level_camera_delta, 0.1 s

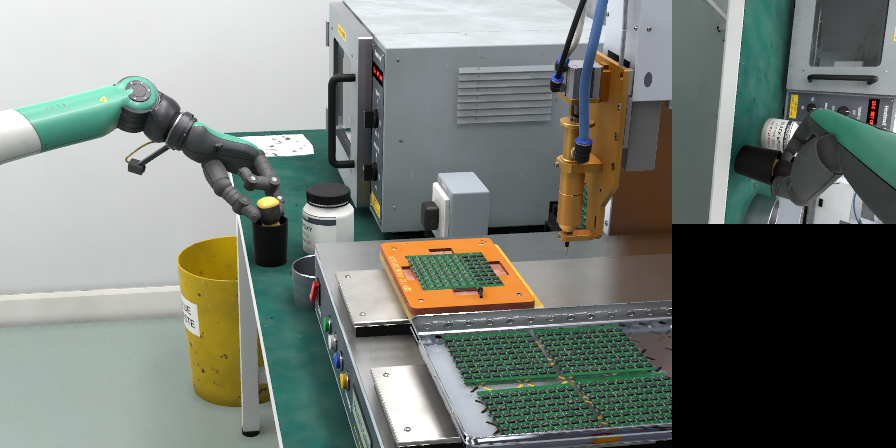R -112 615 1677, 52 57 -64, 76 4 65, 14, tips 21 35 153, 23 84 154, 8 56 79. Camera 702, 0 36 93, 100 0 0

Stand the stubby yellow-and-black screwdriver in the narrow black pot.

R500500500500500500498t500499500i500501500m500500500
